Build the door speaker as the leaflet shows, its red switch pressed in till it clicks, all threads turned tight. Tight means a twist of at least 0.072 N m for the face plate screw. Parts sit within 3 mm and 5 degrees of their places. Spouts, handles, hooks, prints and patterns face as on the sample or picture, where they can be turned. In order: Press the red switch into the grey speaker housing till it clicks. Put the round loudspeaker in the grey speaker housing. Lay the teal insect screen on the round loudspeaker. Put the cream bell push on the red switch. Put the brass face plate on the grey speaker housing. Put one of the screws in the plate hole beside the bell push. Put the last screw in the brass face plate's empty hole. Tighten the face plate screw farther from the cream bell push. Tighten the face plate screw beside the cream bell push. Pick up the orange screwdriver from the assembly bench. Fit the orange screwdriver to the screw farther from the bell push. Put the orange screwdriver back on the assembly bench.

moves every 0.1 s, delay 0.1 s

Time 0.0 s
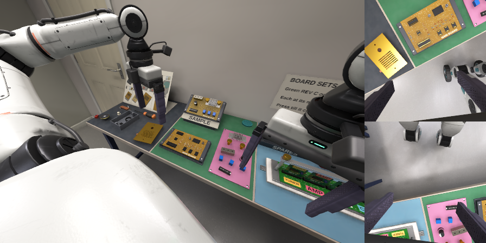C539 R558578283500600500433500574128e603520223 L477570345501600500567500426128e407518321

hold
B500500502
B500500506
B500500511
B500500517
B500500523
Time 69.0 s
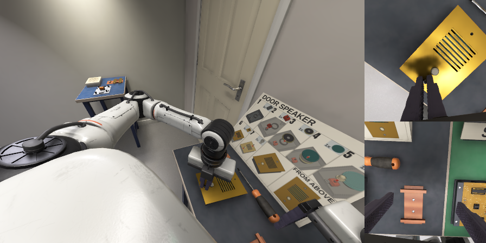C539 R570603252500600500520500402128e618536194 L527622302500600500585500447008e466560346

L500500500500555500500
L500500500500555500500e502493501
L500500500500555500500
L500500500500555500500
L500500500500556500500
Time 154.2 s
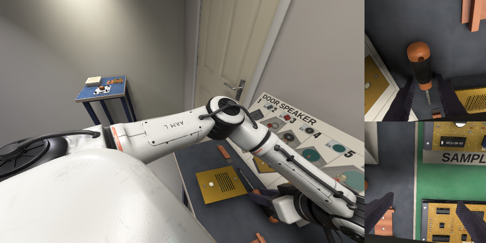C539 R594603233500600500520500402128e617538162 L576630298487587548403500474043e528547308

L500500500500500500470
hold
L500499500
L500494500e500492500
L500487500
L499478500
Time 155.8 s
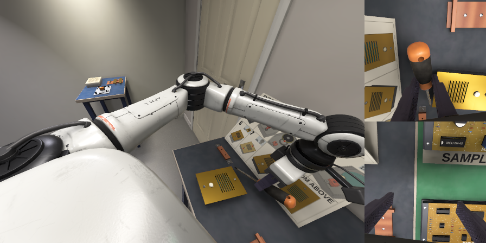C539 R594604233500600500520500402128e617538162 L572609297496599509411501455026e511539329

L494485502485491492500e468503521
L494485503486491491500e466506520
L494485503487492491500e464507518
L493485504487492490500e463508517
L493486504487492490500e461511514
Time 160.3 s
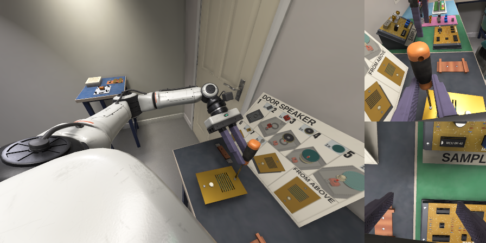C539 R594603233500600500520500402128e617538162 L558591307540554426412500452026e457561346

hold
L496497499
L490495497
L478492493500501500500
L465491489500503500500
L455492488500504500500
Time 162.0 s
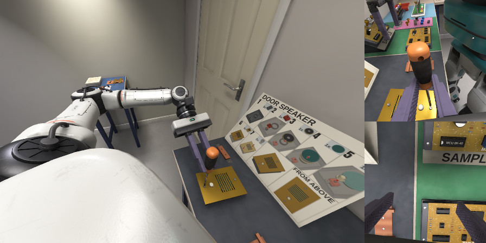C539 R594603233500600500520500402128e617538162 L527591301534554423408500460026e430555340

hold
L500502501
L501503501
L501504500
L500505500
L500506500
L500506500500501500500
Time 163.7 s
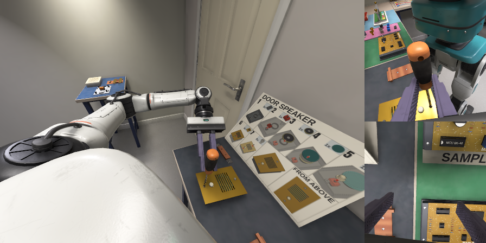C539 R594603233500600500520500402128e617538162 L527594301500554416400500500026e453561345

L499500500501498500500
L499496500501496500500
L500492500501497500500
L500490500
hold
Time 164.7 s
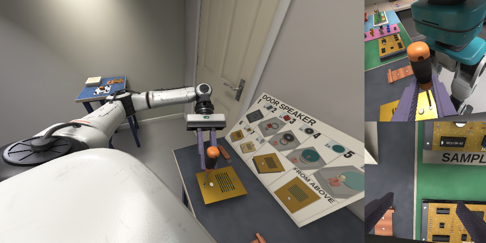C539 R594603233500600500520500402128e617538162 L526591301501554416400500499026e452560345

L507490497501500500500
L515491494506499500500
L523495492511498500500
L528498492516497500500
L530501492518497501500
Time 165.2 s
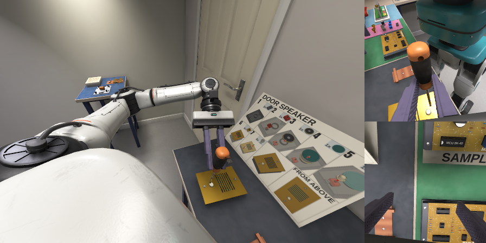C539 R594603233500600500520500402128e617538162 L533587298502561421400500498026e457558346

L530503493519497501500
L530505493518496501500e530483500
L529506494518496501500
L528508495519497501500
L528512497519497502500
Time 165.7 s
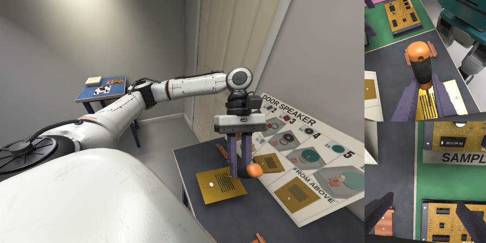C539 R594603233500600500520500402128e617538162 L549589294504584447400500491026e474550346

L527516498519497502500
L524519500518497502500
L522521501518497502500
L521523503519497502500
L520524503519497503500
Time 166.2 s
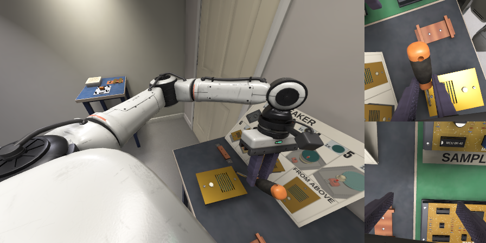C539 R594603233500600500520500402128e617538162 L563599293502598480401499486026e494544340

L519525503518497503500
L517525504518497503500
L515525505519497503500
L513526504519497503500
L510527504518497504500e528503471
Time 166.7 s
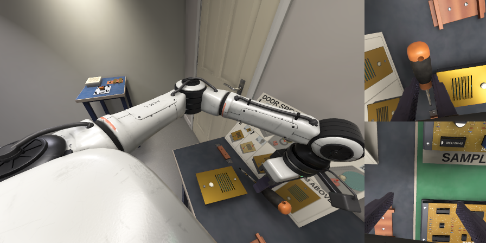C539 R594603233500600500520500402128e617538162 L572611295497599511402499480026e513543328

L507527504518498504500
L504526504516498504500
L501523503514498503500
L500518502509499502500
L500513500
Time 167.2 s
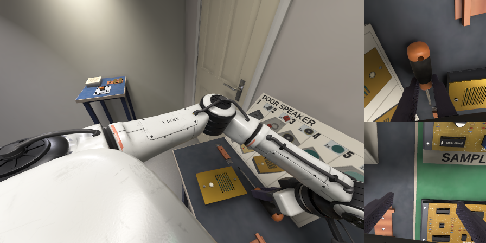C539 R594604233500600500520500402128e617538162 L576627298488589545403500475026e526548312

L500507500
L499503500500500500500
hold
hold
hold
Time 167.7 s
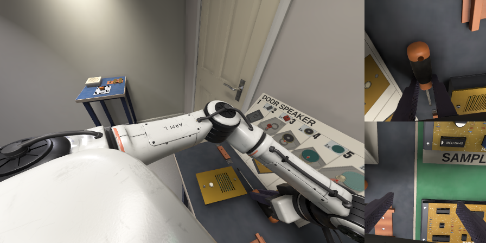C539 R594604233500600500520500402128e617538162 L576630298487587548403500475026e527551309

L500500500500500500517
hold
hold
hold
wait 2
L500499500
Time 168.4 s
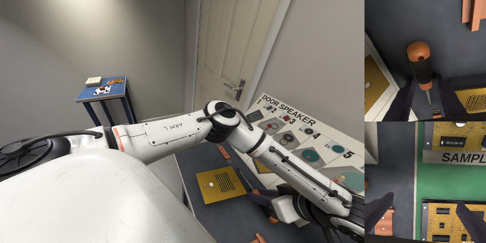C539 R594604233500600500520500402128e617538162 L576630298487587548403500475043e527551309

L500495500
L500490500
L499480500
L498471500
Re500500499 L495463501e496475508
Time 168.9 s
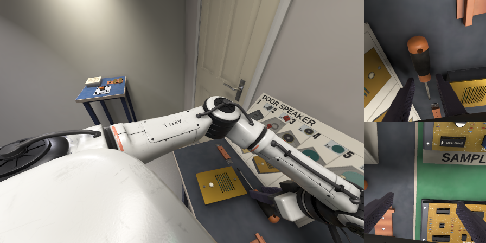C539 R594604233500600500520500402128e617538162 L576624298488587548403500475043e527548310

L491459502e495463507
L487462502e493456505
L486470501e491464505
L489480501e493479504
L493488501e495485502
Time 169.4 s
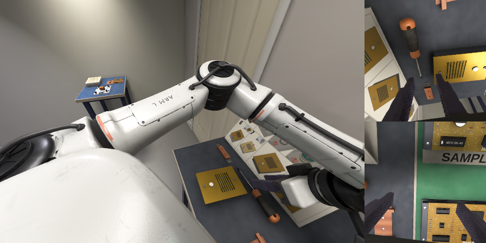C539 R594603233500600500520500402128e617538162 L570605299488587548403501475043e523530314

L496494501
hold
L500500500
hold
hold
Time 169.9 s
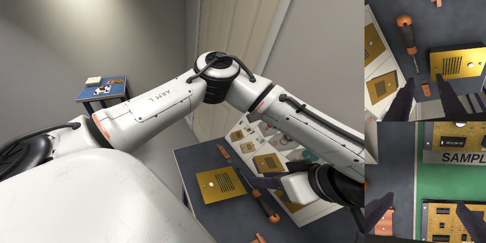C539 R594603233500600500520500402128e617538162 L569603299487587548403500475043e522526315

hold
hold
hold
hold
hold
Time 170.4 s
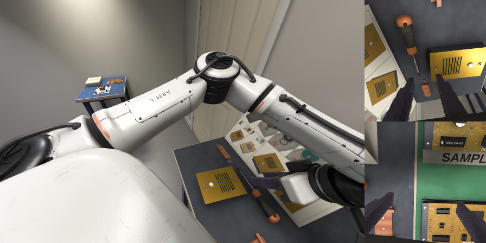C539 R594603233500600500520500402128e617538162 L569603299487587548403500474043e522526315

done
